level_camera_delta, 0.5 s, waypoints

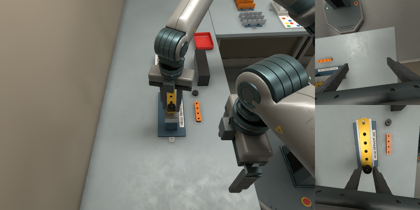R 18 587 440, 0 100 0, 97 0 -24, 36. L 146 483 201, 0 100 0, -1 0 -100, 128. Base. Camera 729, -4 79 61, 100 5 0

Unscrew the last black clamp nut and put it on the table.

R500500501500438500464 L500500501500500500500 B500500500
